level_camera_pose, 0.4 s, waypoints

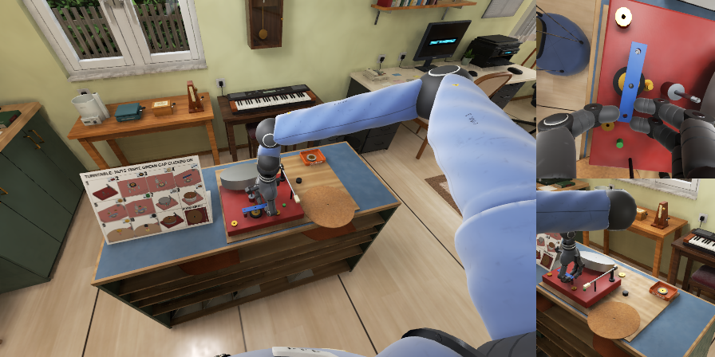R -13 727 537, -5 100 3, -39 -5 92, 16, tips 0 -20 158, 15 21 160, -15 17 160. Base. Head -7 46. Camera 1676, 0 72 69, 100 0 0
R497682384495600503461495592016t500500500i500500500m500500500 B500500500 E500500

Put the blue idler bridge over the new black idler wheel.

R497683384495600503461495592001t500503499i500496498m500496498
